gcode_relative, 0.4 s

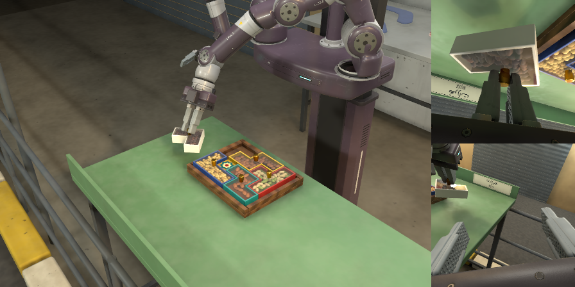R 290 -329 157, 94 32 -7, 32 -85 41, 94. L 499 -76 111, 57 18 -81, -31 95 -1, 14. Base. Camera 1138 909 818, -50 -67 -55, -79 62 -3

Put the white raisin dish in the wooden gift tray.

T2 G91 G1 X-60.8 Y58.3 Z0.2 A-0.1 B0.2 C27.2 S0.5
